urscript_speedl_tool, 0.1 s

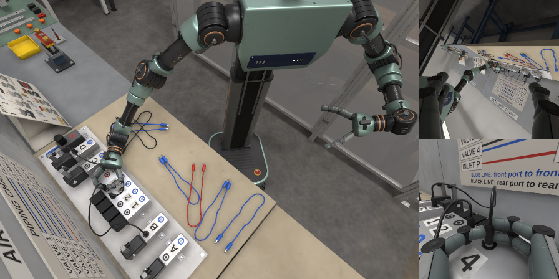R -395 881 288, -5 5 -100, -99 -9 5, 6, tips 0 -12 127, 12 11 130, -12 12 131. L 465 717 486, -93 34 13, 1 36 -93, 126, tips 0 75 145, 12 -74 147, -12 -74 147. Base. Camera 1780, 2 86 51, 100 -2 0

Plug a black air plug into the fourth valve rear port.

speedl(in_tool([-0.024, -0.006, -0.011, 0.00, 0.00, 0.00]), a=5) # right
rq_move(255) # right
set_thumb([0.000, 0.000, 0.000]) # right
set_index([0.000, 0.000, 0.000]) # right
set_middle([0.000, 0.000, 0.000]) # right
speedl(in_tool([0.002, -0.003, -0.003, 0.00, 0.00, 0.00]), a=5) # left
rq_move(0) # left
set_thumb([0.000, 0.000, 0.000]) # left
set_index([0.000, 0.000, 0.000]) # left
set_middle([0.000, 0.000, 0.000]) # left
set_base([0.000, 0.000, 0.00])
